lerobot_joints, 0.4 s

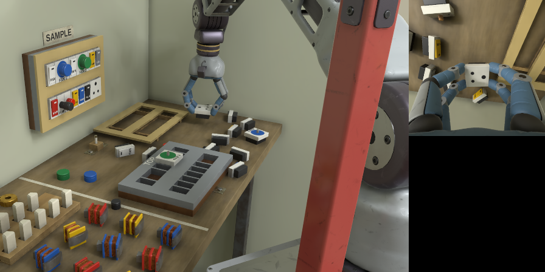R joints 9 58 66 0 56 -62, 1004 -106 830, 1 0 -100, 60 80 1, 38, tips 19 -26 146, 18 28 146, -18 28 146, -18 -27 146. Torso joints 381. Base. Camera -35 469 1265, 80 -45 -40, -47 -88 5
{"j1.pos": 8.6, "j2.pos": 57.6, "j3.pos": 65.7, "j4.pos": 0.2, "j5.pos": 56.0, "j6.pos": -61.6, "grip.pos": 30, "thumb_x.pos": 18.5, "thumb_y.pos": -26.3, "thumb_z.pos": 145.5, "index_x.pos": 18.4, "index_y.pos": 27.8, "index_z.pos": 145.6, "middle_x.pos": -18.4, "middle_y.pos": 27.6, "middle_z.pos": 145.9, "ring_x.pos": -18.4, "ring_y.pos": -26.6, "ring_z.pos": 145.7, "t1.pos": 380.7, "forward.pos": 0.0, "left.pos": 0.0, "turn_left.pos": 0.0}

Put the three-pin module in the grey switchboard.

{"j1.pos": 6.7, "j2.pos": 47.5, "j3.pos": 81.6, "j4.pos": 0.0, "j5.pos": 51.0, "j6.pos": -56.4, "grip.pos": 18, "thumb_x.pos": 18.5, "thumb_y.pos": 0.7, "thumb_z.pos": 134.5, "index_x.pos": 18.4, "index_y.pos": -11.2, "index_z.pos": 127.6, "middle_x.pos": -18.4, "middle_y.pos": -12.5, "middle_z.pos": 126.9, "ring_x.pos": -18.4, "ring_y.pos": 11.3, "ring_z.pos": 127.8, "t1.pos": 380.7, "forward.pos": 0.1, "left.pos": -0.1, "turn_left.pos": 0.0}
